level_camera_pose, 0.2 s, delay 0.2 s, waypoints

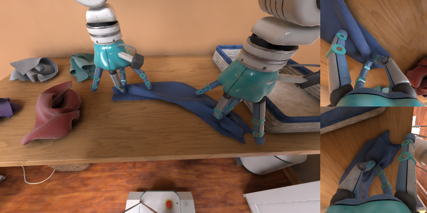R 150 212 171, 0 100 1, -84 0 -54, 0, tips 0 -4 124, 83 0 119, 0 10 124, -83 0 119. L -106 210 261, 1 100 0, 7 -1 -100, 0, tips 0 3 123, 76 0 121, 0 -11 123, -83 0 119. Base. Head 0 48. Camera 234, 0 74 67, 100 0 0
R538553293500600501416500446000t500500500i500500500m500500500r500500500 L473553315501600500507499400000t500500500i500500500m500500500r500500500 B500500500 E500500

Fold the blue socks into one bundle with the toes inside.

R538554292499600500416500446000t500535466i502500498m500455449r498500498 L473553315501600499507499400000t500466467m500544451r498500499 B501500500
